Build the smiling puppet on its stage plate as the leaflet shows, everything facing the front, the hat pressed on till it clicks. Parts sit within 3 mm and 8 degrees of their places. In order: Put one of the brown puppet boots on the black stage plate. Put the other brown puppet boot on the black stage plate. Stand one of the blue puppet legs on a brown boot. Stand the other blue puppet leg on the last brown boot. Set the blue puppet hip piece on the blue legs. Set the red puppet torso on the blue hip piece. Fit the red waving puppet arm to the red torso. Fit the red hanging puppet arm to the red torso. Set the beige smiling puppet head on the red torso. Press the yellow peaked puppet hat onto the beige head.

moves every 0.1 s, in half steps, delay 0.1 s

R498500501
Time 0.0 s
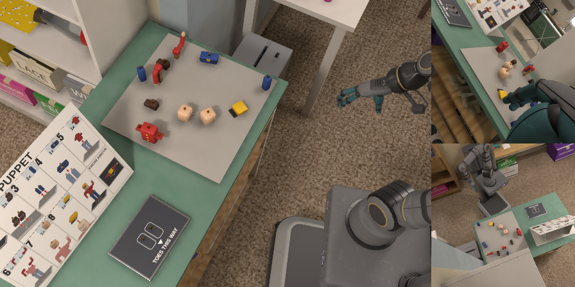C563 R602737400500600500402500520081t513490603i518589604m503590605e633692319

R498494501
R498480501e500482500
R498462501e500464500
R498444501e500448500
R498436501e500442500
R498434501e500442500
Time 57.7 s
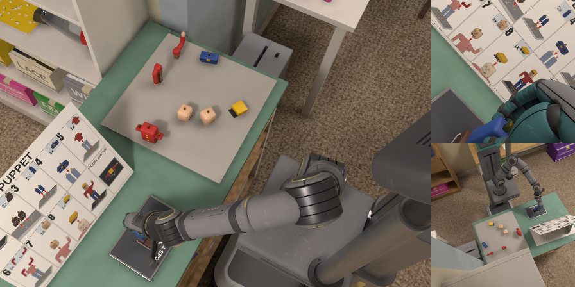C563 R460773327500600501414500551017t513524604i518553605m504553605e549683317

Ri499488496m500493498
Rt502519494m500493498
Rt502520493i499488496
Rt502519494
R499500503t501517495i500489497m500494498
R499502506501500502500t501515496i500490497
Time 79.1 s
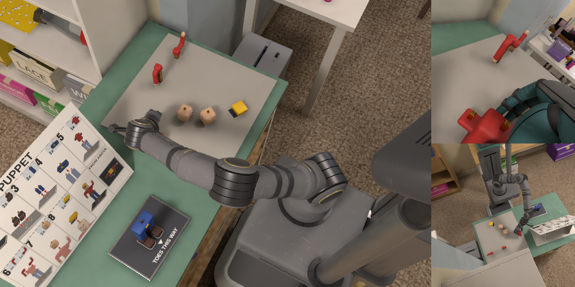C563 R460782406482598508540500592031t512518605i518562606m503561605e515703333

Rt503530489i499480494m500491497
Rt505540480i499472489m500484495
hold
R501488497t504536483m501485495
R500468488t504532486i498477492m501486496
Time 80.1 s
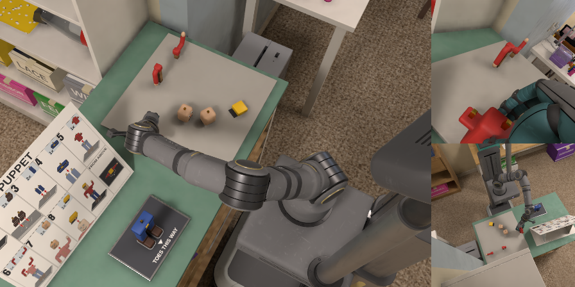C563 R460771394481598505524500597027t513521604i518560605m504561605e525693327

R503446385499426498500t500506498i500496499m500497499
R503448385499424498500t500507498i500495499
R501450386499424498500t501512497i500493499m500496499
R501450386499424498500t502521494i499487497m500493498
R501450386499424498500t503530488i499481494m500490496
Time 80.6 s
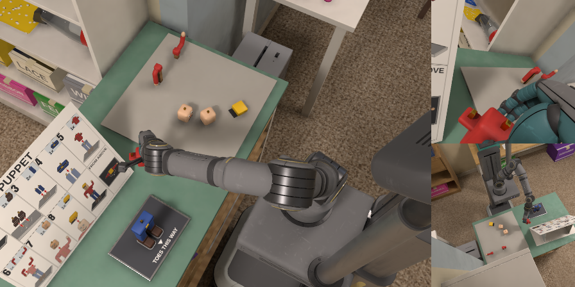C563 R461761371481598495473500596027t513520604i518560605m503560605e545680326

R501448386499422498500t503529489
R501448386499422498500
R500450387500424500500t502526490m501490497
R501450388500428500500t502524492i500484496m501491498
R501454393500438500500t501520494i500487497m501493498
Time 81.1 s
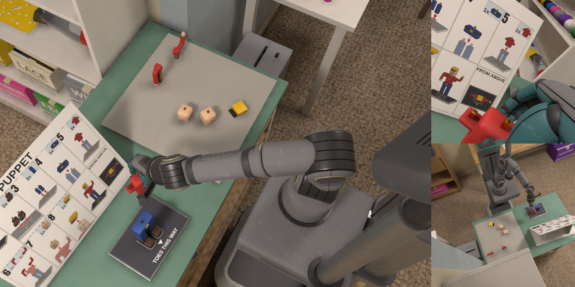C563 R461752350486598488432500574026t513521604i518560605m503560605e559672340

R502460402499452498500t501516495i499489497m500494498
R500476417497466499500t501513497i499492498m500495499
R501498438t501510498i499494499m500496499
R500512462t500509498
R500514481t501511498i500493499
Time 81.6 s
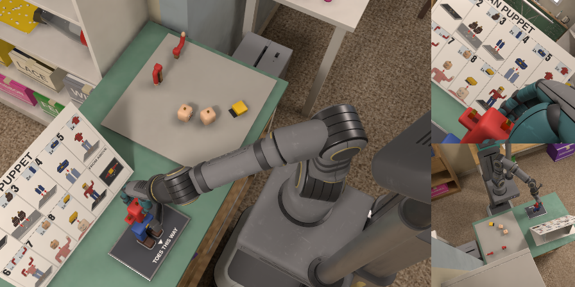C563 R462747332491598484415500552028t513520604i518560605m504561605e561671344

Rt501515496i500491498m500495498
Rt501517495i500489497m500494498
hold
Rt501517495
Rt502519495i499489497m500493498
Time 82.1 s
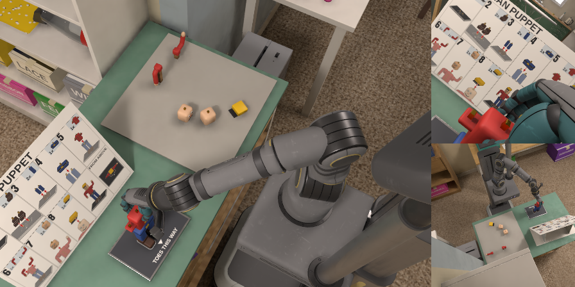C563 R462748331491598483414500552027t512521604i518560605m504560605e561672342

R501500502503500501500t502520494i499488497
R503502501
R503504501504502500500t502519494
R503508501
R501510502
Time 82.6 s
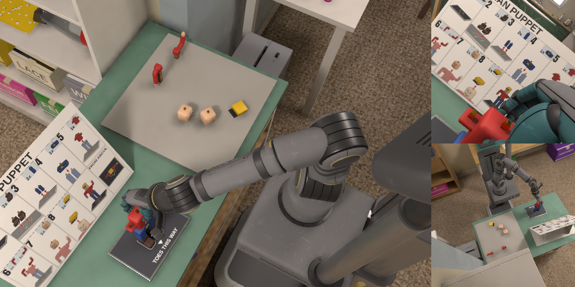C563 R462749331490598485415500552027t512521604i517560605m503560605e560672341

R500514500t502518495i500489497
R498516501
R498516501
R499514503t501517495
hold
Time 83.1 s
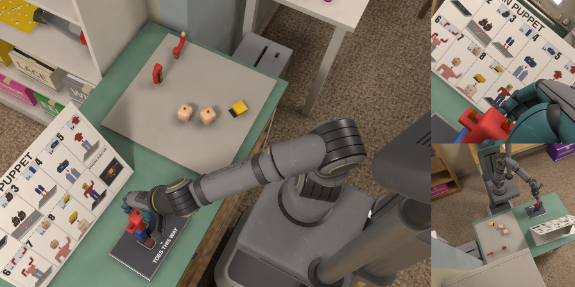C563 R462752330491599486415499553027t513521604i518560605m503560605e560672338

Rm500494498
Ri500490498
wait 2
Rt501509498i499494499m500497499
Rt500499500i499500500m500499500
Ri500501500m500501500
Rt500499500i500502500m500502500
Rt500499500i500502500m500503500
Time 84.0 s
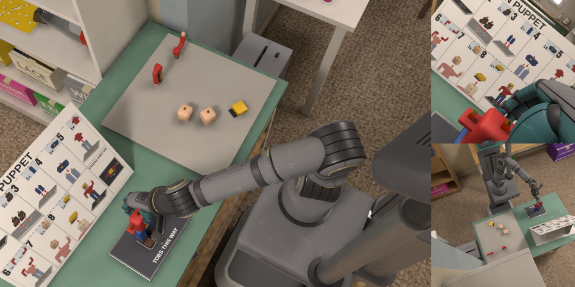C563 R462753330490599486415499553031t512519604i518562605m503562605e559672338

Rt500498500i500503500m500503500
Rt500490500i500508500m500508500
Rt500489500i500509500m500508500
Ri500507500
hold
hold
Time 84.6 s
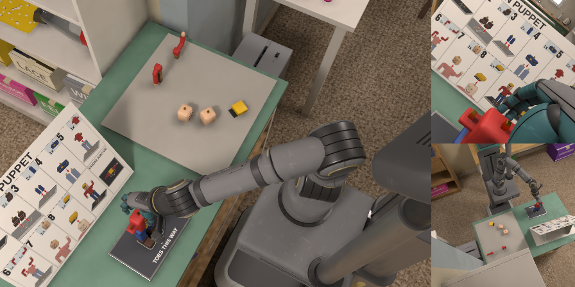C563 R462753330490599486415499553051t512508604i518571605m503571605e559672338

hold
R499486503
R499460503
R499438517
R497424544502498499500
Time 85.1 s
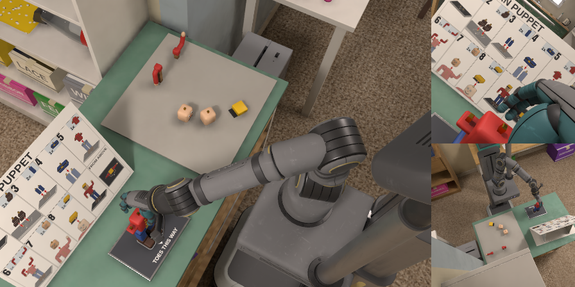C563 R462748331490599486415499553052t512507604i518572605m503571605e561672342

R493438582503498498500
R490468622505498497500e505500561
R489498637507500496500e498500515
R491514631507500496500e490502469
R490518620507500496500e479504440
